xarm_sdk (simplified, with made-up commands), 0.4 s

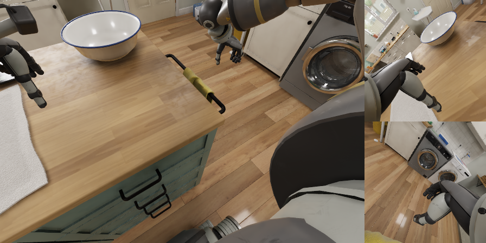R 639 -469 879, 0 0 -100, -14 -99 0, 51, tips 13 8 104, 18 71 106, 3 71 105, -11 72 102, -23 74 92. L 593 72 1041, 0 0 -100, -100 0 0, 81, tips 13 10 103, 18 -89 104, 3 -90 105, -11 -90 102, -24 -88 86. Camera 255 -38 1250, 49 -30 -82, -52 -85 0
right.set_servo_cartesian([639.3, -469.3, 879.4, -179.9, -0.1, -8.3])
right.set_gripper_position(539)
right.move_thumb(12.6, 7.6, 104.4)
right.move_index(17.6, 71.1, 105.5)
right.move_middle(3.3, 71.4, 105.0)
right.move_ring(-10.7, 71.8, 102.2)
right.move_little(-23.3, 73.7, 92.1)
left.set_servo_cartesian([593.2, 71.7, 1041.3, 180.0, -0.1, -89.9])
left.set_gripper_position(850)
left.move_thumb(12.7, 10.3, 103.3)
left.move_index(17.7, -89.0, 104.3)
left.move_middle(3.4, -89.5, 105.2)
left.move_ring(-10.5, -90.1, 102.1)
left.move_little(-23.6, -87.9, 85.7)

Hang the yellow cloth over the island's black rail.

right.set_servo_cartesian([625.9, -488.9, 899.8, -179.9, 0.1, -8.4])
right.set_gripper_position(654)
right.move_thumb(12.5, 1.9, 104.4)
right.move_index(17.6, 76.7, 105.5)
right.move_middle(3.3, 77.0, 105.0)
right.move_ring(-10.6, 77.4, 102.2)
right.move_little(-23.4, 78.5, 91.1)
left.set_servo_cartesian([593.3, 71.6, 1041.1, 180.0, 0.0, -89.9])
